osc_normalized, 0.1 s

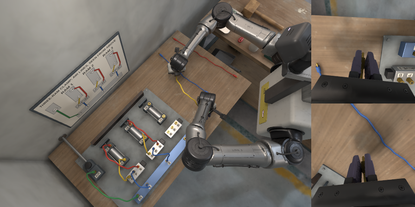R 554 -157 112, 9 -21 -97, -92 -38 0, 11. L 321 74 103, -24 17 -95, 59 80 -1, 12. Base. Camera 542 405 1170, 7 -30 -95, -97 -23 0

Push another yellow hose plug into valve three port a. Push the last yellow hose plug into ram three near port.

[0.002, 0.115, 0.015, 0.083, 0.026, -0.069, 1.00, 0.076, 0.072, 0.013, -0.061, -0.081, -0.005, 1.00, 0.000, 0.000, 0.000]
